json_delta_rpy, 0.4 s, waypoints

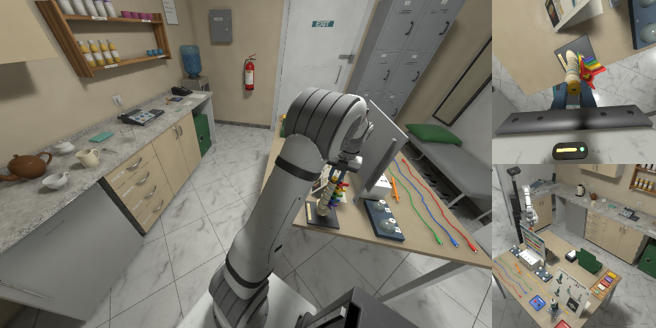R -15 -534 261, 0 0 -100, -99 -10 0, 23. Base. Head -52 39. Camera -24 82 743, 47 -61 -63, -79 -61 0

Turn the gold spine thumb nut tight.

{"arm": {"position": {"x": -0.1, "y": 0.0, "z": -0.2}, "rotation": {"roll": 0.0, "pitch": 0.0, "yaw": 3.2}, "grip": 0.35}, "head": {"pan": -0.1, "tilt": 0.0}}
